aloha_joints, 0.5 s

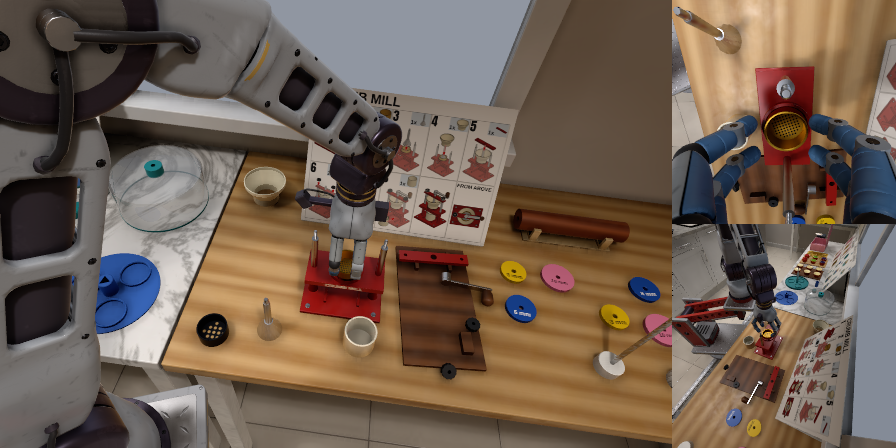R joints 59 17 117 -1 46 -39, 535 -395 136, -1 0 -100, 94 -35 0, 52, tips 19 -34 146, 18 34 146, -18 35 146, -18 -34 146. Torso joints 345. Base. Camera 126 -239 708, 63 -20 -75, -23 -97 7
[1.038, 0.289, 2.050, -0.009, 0.803, -0.678, 0.41, 0.019, -0.034, 0.146, 0.018, 0.034, 0.146, -0.018, 0.035, 0.146, -0.018, -0.034, 0.146, 0.345, 0.000, 0.000, 0.000]

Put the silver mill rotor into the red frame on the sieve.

[1.087, 0.084, 2.262, -0.008, 0.795, -0.729, 0.42, 0.019, -0.035, 0.146, 0.018, 0.034, 0.146, -0.018, 0.035, 0.146, -0.018, -0.035, 0.146, 0.345, 0.000, 0.000, 0.000]
